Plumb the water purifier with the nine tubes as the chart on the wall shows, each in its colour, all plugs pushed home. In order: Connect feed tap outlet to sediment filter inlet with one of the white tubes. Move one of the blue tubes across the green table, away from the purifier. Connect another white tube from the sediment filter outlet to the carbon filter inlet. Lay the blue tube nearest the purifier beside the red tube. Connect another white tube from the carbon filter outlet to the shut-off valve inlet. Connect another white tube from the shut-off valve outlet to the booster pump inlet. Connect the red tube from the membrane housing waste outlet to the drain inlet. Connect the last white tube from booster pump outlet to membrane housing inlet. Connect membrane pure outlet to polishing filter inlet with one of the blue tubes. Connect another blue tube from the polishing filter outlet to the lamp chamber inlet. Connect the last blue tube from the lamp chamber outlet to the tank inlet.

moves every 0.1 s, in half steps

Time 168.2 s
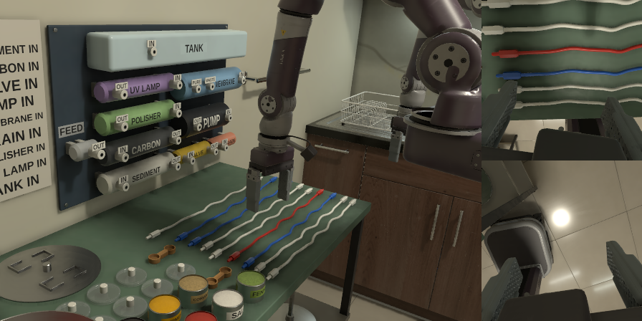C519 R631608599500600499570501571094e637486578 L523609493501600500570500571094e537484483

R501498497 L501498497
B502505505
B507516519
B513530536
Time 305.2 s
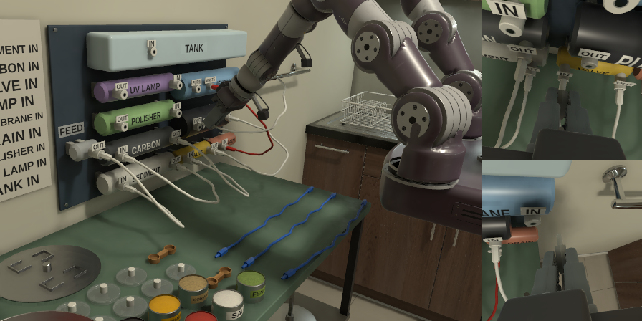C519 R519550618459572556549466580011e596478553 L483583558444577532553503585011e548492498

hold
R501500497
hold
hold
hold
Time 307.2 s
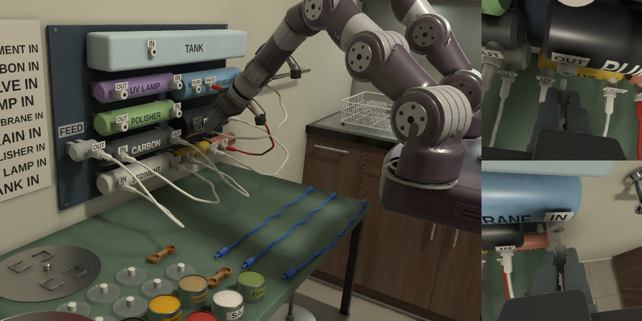C519 R512557616457570557549466580011e589483554 L482589567445578531553503585011e546502505

R487498506 L486498509
R482498510 L482498510
R478498511 L478498511
R473496515499500498500 L471498514497500499500
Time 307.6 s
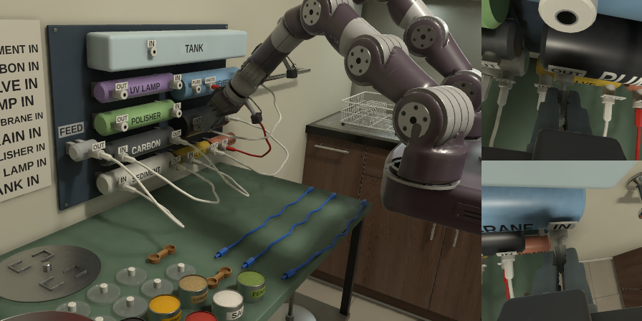C519 R508558618457571557549466580011e586486556 L479589570446578531553503585011e544505506

R471496516499500496500 L470498516497498497500
R474496517501496502500 L471500516501496502500
R475498519505492509500 L479502513505494509500
R477498518508494512500 L478502511508498510500
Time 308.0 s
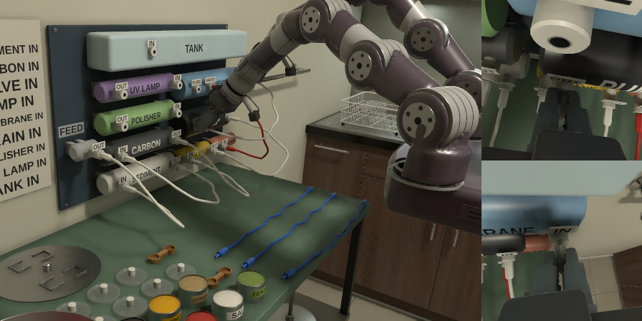C519 R508558618458572555548466581011e585488557 L478589571445579528551504586011e543508507

R476498516508500512500 L480502511507506508500
R475496514506506506500 L478502509503510503500
R480496509500510500500 L478500509500508500500
R480496509500506500500
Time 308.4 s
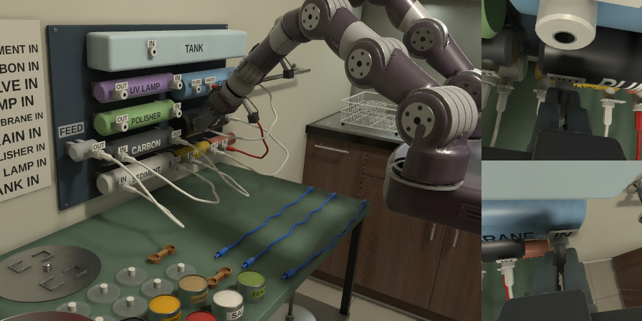C519 R507558618459570558551466579011e584488557 L478589570447578532555503584011e542507506

L478500509501502504500
hold
hold
R493496504501496504500 L491500505503498503500
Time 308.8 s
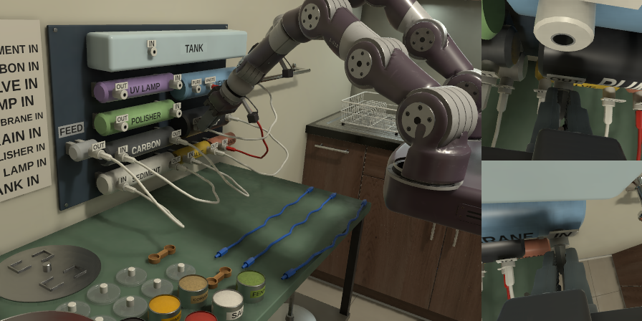C519 R507558618459571558552466578011e583488557 L478589570447578532555503583011e542507506

R504496499501492504500 L504500499503494503500
R507496496503494501500 L505500496
hold
L503500495500500500500
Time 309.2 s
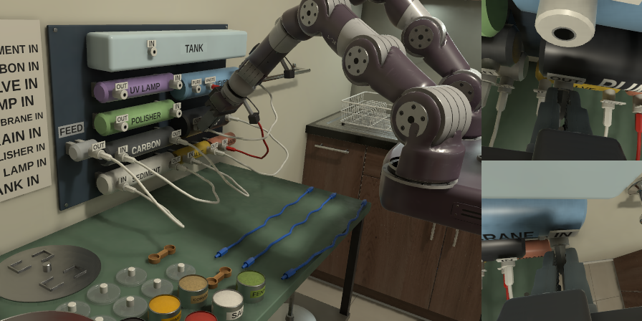C519 R507558618457570557549466580011e586486556 L478589570445577531553503585011e544505506

hold
hold
R504496494500500500510 L504500494500500500510
hold
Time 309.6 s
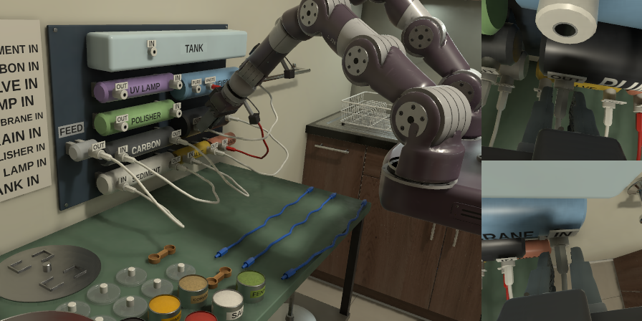C519 R507558618457570557549466580021e586485556 L478589570445577531553504585021e544504506

hold
hold
R505494496 L502494493500498500500
R530472475498508501500 L506474467500494500500
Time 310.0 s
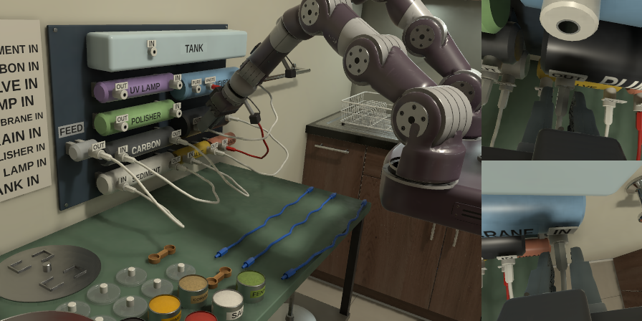C519 R508557618457570557550466580021e587485556 L478589569444577531552504585021e544504506

R557450454499516503500 L510456434500486500500
R576452448497524503500 L495464403500478500500
R582472454494530502500 L474486389500472500500
R582496463494534502500 L463506388499468498500
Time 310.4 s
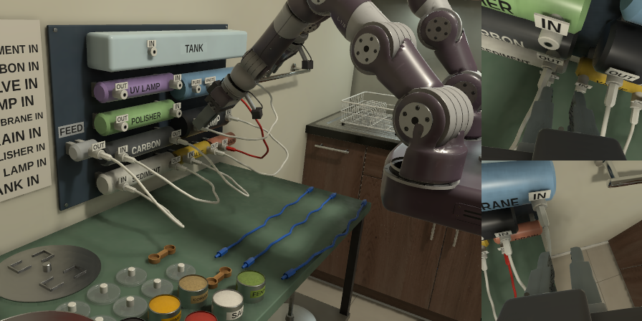C519 R524549608466571562564470570021e597475548 L476583550440577522537503593021e545494498

R580510468495536504500 L470516390499464498500
R582522463493538504500 L495520394499462498500
R586534455493540504500 L524520400500462500500
R585546451496540506500 L551524405500460500500
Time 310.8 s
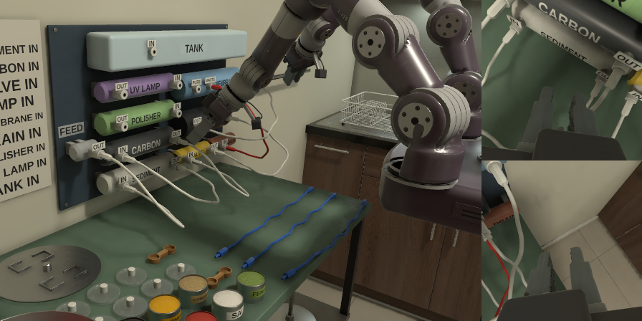C519 R541555600480573565582476552021e603471542 L476587529437577506512502599021e544490492

R582556448496540506500 L568528412500460500500
R576566450496538506500 L574532419500460500500
R570572452496538506500 L576536423500460500500
R567576453496538508500 L575538421499460498500
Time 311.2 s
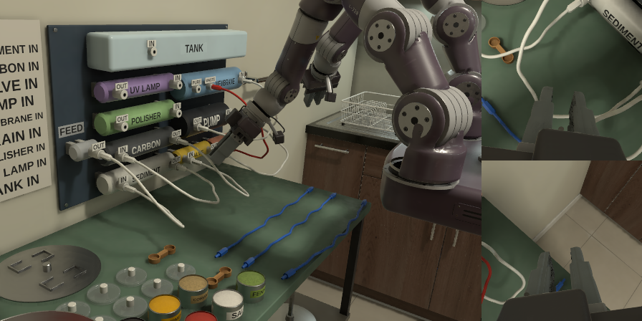C519 R556570589495575566594482527021e601473539 L491593512437577488483501599021e549488492

R564578452498538507500 L574540423499460498500
R564578452498538507500 L574542423499460498500
R563578454499538509500 L574544423500460500500
R563580456499538509500 L572546424500460500500
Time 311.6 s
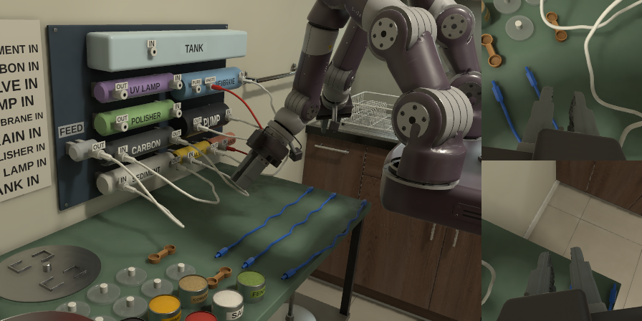C519 R569587579509576565599488500021e591479537 L506602496443577472456501590021e552490496

R563582456499536509500e471526495 L571548422499460498500e495528531
R562582457499536511500 L571548422499460498500
R563584456499538511500 L571550422500460500500
R563584454499538509500 L569552423500462500500
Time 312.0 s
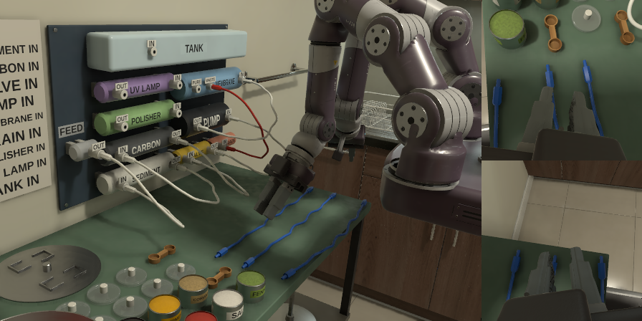C519 R582605570522577560596494472021e581491534 L521612480453577457432500574021e551497501

R561584455501536508500 L567552423499462498500
R560584457501536510500 L566552424499462498500
R557576460501534510500 L560548432500464500500
R536546476500522506500 L539528458500476500500
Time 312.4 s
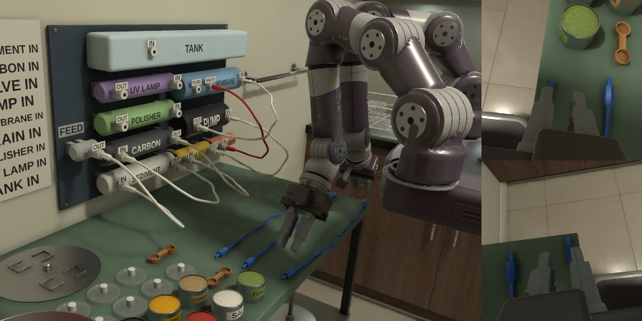C519 R594622562532577555586500449021e572508530 L533622465465576446416500554021e548509506

L516508484
R504500499
L502498499
R503502501500498500495 L501502497500502500495
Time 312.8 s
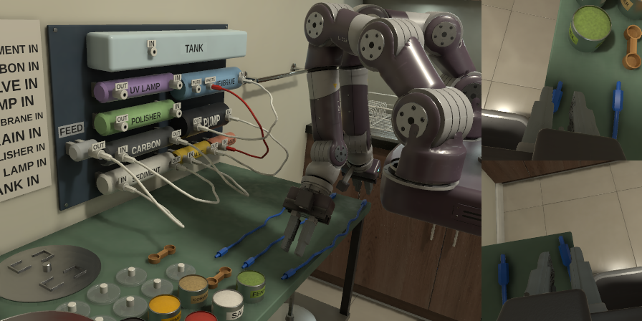C519 R595623561532578554585501448021e572510530 L534623464466577445415500552021e547510506

R509524508501486497500 L501522489500516500500
R516546516501474497500 L501542483500526500500
R513548513502478499500 L502546487500520500500
R505540503 L503538495
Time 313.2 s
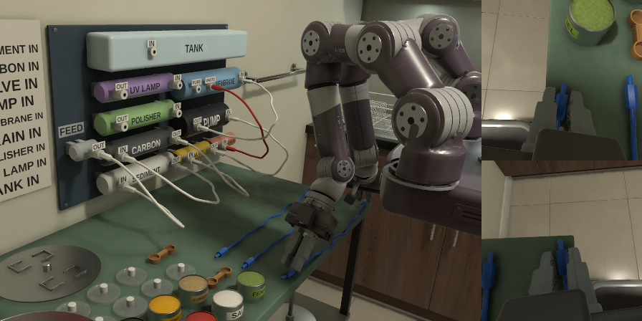C519 R597632564527576559591500459016e571519529 L534631462460576450422501563016e547519508

R502528499 L502528499
R502518499 L502518499
hold
hold
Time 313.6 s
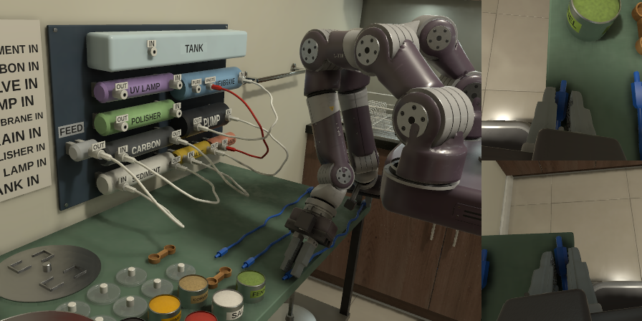C519 R597634564526576559591500459016e570523529 L534634462459576450423500563015e546524509

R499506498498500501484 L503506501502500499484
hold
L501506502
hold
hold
